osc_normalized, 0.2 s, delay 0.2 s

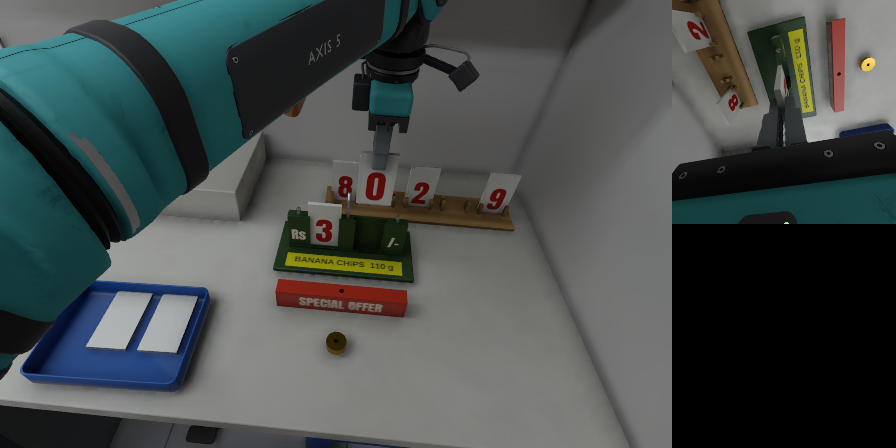R 551 -167 206, 0 0 -100, -99 -17 0, 5. Camera 102 -206 497, 71 15 -69, 25 -97 4

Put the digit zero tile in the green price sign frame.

[0.000, -0.001, -0.090, 0.000, 0.000, 0.000, 1.00]
